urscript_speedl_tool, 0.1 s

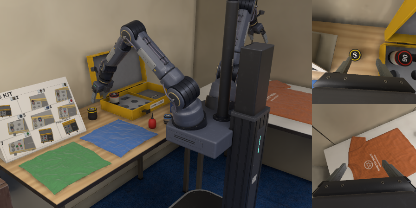R 646 403 2033, 50 82 29, 50 0 -86, 110. L -315 660 1674, -33 91 26, 63 0 78, 74. Base. Camera 778, 0 38 92, 100 0 0

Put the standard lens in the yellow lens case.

speedl(in_tool([0.000, 0.000, 0.000, 0.00, 0.00, 0.00]), a=5) # right
rq_move(0) # right
speedl(in_tool([-0.016, -0.075, 0.122, 0.00, 0.00, 0.00]), a=5) # left
rq_move(83) # left
set_base([0.000, 0.000, 0.00])
